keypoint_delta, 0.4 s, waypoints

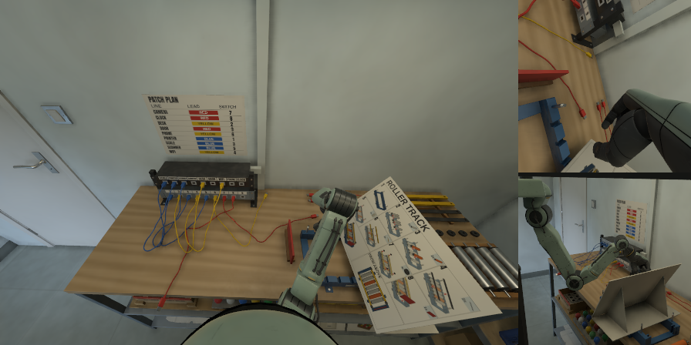R 290 627 457, 50 86 8, -34 11 93, 17, tips 19 31 148, 20 81 150, 8 53 90, -14 48 79. Base. Head 0 41. Camera 782, 0 66 75, 100 0 0

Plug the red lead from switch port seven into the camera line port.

R484509528502499496498500504t500500500i500500500m500500499r500500499 B500500500
